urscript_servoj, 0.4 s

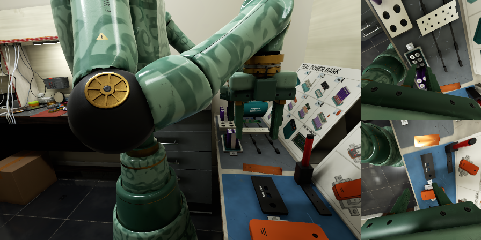R joints 10 43 -16 131 165 152 -106, 315 -289 175, 0 0 -100, 99 -13 0, 57. L joints 47 15 -74 98 86 -119 -20, 358 23 95, 1 1 -100, 71 -71 0, 25. Torso joints 430. Base. Camera 172 -648 338, -3 94 -33, 100 1 -6
servoj([0.1689, 0.7471, -0.2719, 2.2792, 2.8717, 2.6575, -1.8423]) # right
rq_move(122) # right
servoj([0.8130, 0.2553, -1.2923, 1.7134, 1.4946, -2.0838, -0.3520]) # left
rq_move(198) # left
set_torso([0.430])
set_base([0.000, 0.000, 0.0000])

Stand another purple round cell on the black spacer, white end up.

servoj([0.1707, 0.7485, -0.2730, 2.2801, 2.8717, 2.6594, -1.8419]) # right
servoj([0.7574, 0.4934, -1.1885, 1.8455, 1.5053, -2.0470, -0.2093]) # left
rq_move(191) # left
set_base([0.000, 0.000, -0.0001])
